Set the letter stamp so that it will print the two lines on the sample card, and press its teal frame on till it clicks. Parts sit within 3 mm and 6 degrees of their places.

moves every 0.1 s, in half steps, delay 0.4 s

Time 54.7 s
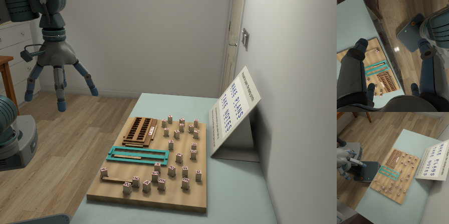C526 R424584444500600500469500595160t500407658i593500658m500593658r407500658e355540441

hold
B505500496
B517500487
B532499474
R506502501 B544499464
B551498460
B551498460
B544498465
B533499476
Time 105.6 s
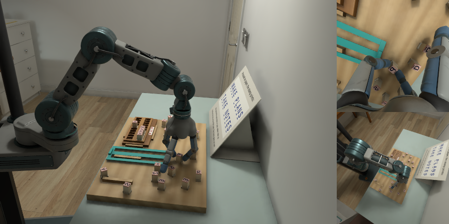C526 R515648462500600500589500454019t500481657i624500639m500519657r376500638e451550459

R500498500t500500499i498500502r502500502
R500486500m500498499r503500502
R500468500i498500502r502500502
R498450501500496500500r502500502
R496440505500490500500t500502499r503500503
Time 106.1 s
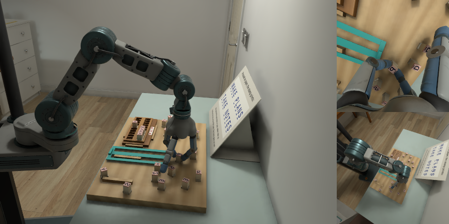C526 R515648462500600500589500454016t500482658i623500639m500517657r377500639e451550459

R491446514500474500500r502500502
R484460525500454500500r500500499
R476478538498430501500t500501500r499500499
R469492548498412501500
R463500555500400500500
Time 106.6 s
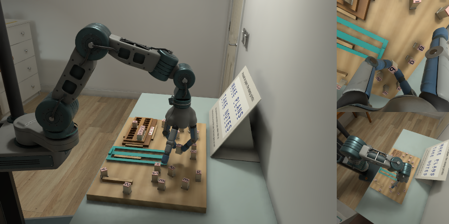C526 R514636464501600500593500463016t500482657i621500641m500517657r381500642e446547460

R462500556501396502500r501500501
R462500556501394502500r502500502
R461500559498394501500
R461500559500394500500t500502499r500500499
R461500559500394500500
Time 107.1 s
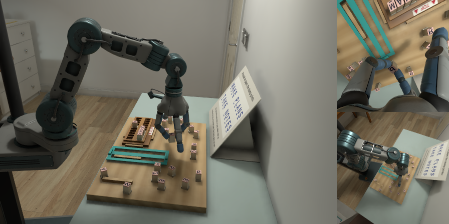C526 R506633476501600500591499541017t500482657i621500641m500517657r380500642e439544462

R462500556500394500500
R462500556500396503500
R463500557500396503500
R463500557501396502500
R461500559500394500500
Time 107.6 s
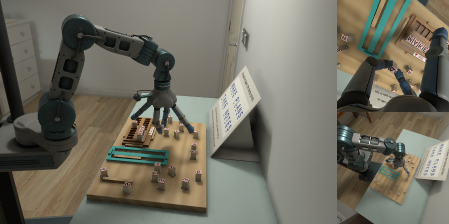C526 R496633491501600500516500599016t500482657i621500641m500517657r380500642e433542465

R462500556500394500500
R463502555500398500500
R465502551501406502500
R471502541500422500500
R478504531500442500500
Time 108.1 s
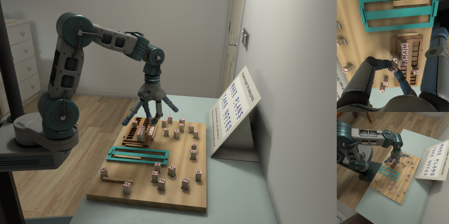C526 R486634507500600500428500569016t500482657i621500641m500517657r380500642e430542469

R489504518500468500500
R496504508501486502500
hold
hold
hold
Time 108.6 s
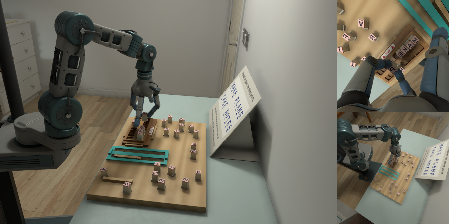C526 R479634516500600500401500513016t500482657i621500641m500517657r380500642e429541473

R500500500
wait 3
R500508500e502506496
R498516501
R500522500
R501528502
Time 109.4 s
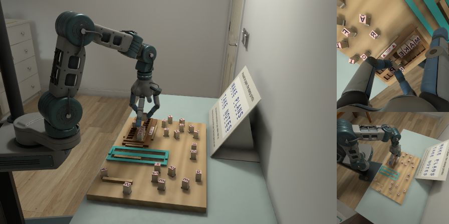C526 R479635517500600500401500512016t500482657i621500641m500517657r380500642e429542473

R500530500
R499526498
R500520500
R500514500
R502510499
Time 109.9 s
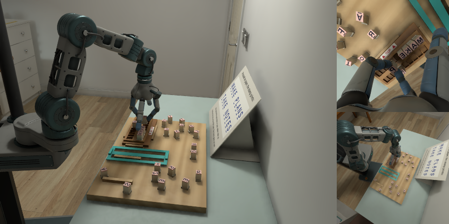C526 R479640517499600500401499512016t500482657i621500641m500517657r380500642e432543474

R502508499
hold
R501502502
hold
hold
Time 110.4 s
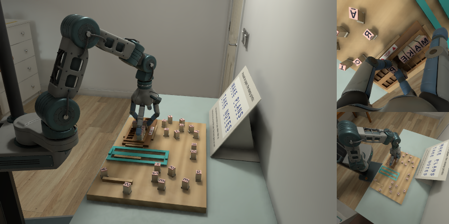C526 R479645517499600500401499512016t500482657i621500641m500517657r380500642e433544475

R500500500499500498500
hold
hold
hold
Rt500501500m500499500
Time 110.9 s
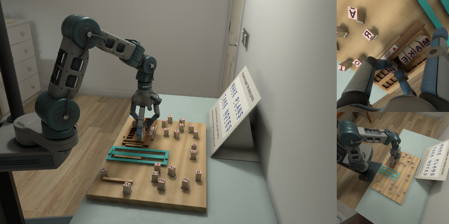C526 R479645517500600500401500512016t500482657i621500641m500517657r380500642e433544475

Rt500499500m500499500
R500496500t500498500m500502500
R500488500
R500476500
R502468499t500499500i501500499m500503500r499500499
R512468496t500498500i502500498m500503500r497500498
